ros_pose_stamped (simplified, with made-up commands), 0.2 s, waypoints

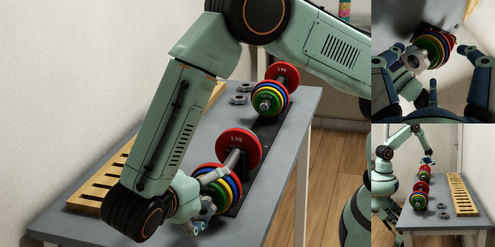R 315 157 106, -7 -92 -39, 17 -40 90, 110, tips 0 -69 145, 52 30 146, -52 30 146. Base. Camera 1 927 635, 36 -83 -42, -93 -37 -6
pose: {position: {x: 0.3147, y: 0.1572, z: 0.1063}, orientation: {x: 0.833, y: 0.053, z: -0.079, w: 0.545}}
gripper: {position: 0.1104}
thumb: {thumb_x: 0.0000, thumb_y: -0.0689, thumb_z: 0.1455}
index: {index_x: 0.0523, index_y: 0.0303, index_z: 0.1463}
middle: {middle_x: -0.0523, middle_y: 0.0301, middle_z: 0.1464}
base: {forward: 0.0000, left: 0.0000, turn_left: 0.000}

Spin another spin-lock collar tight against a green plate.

pose: {position: {x: 0.3389, y: 0.1559, z: 0.1209}, orientation: {x: 0.834, y: 0.050, z: -0.075, w: 0.545}}
gripper: {position: 0.0960}
thumb: {thumb_x: 0.0000, thumb_y: -0.0627, thumb_z: 0.1464}
index: {index_x: 0.0524, index_y: 0.0305, index_z: 0.1461}
middle: {middle_x: -0.0525, middle_y: 0.0303, middle_z: 0.1464}
base: {forward: -0.0001, left: 0.0000, turn_left: 0.000}
